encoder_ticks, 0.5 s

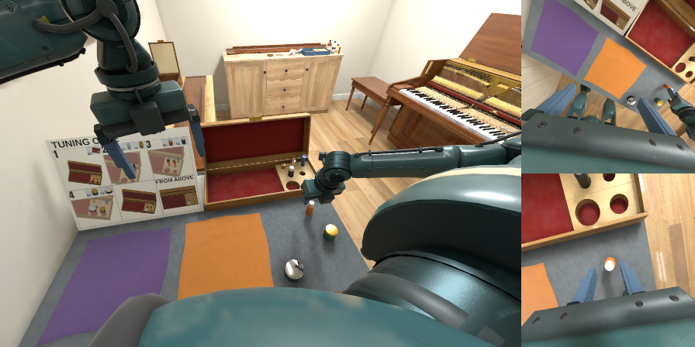R joints 24 83 -52 122 53 -62 -115, 363 -391 84, 26 -10 -96, -32 -95 1, 42. L joints 104 9 -82 87 -76 101 -99, 415 -28 371, 0 0 -100, 0 -100 0, 110. Torso joints 482. Base. Camera 100 -41 593, 63 -36 -69, -50 -87 0
2318,2997,1454,3432,2652,1339,738,42,3236,2151,1120,3041,1183,3198,917,110,482,0,0,2048

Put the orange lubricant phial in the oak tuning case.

2286,2953,1428,3379,2594,1382,739,42,3236,2151,1120,3042,1183,3198,917,110,482,0,0,2048
